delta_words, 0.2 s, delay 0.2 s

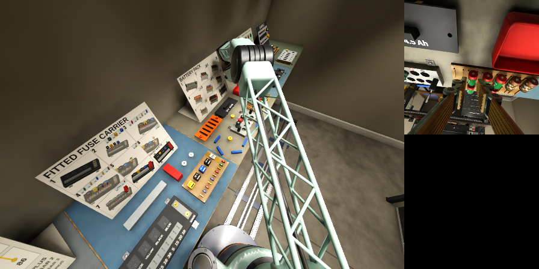R 339 605 794, 58 71 -41, 57 0 82, 29. Base. Camera 1513, 0 80 60, 100 0 0

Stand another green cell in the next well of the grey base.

R right 1 down 10 tipaway 0 open 1 B500500500
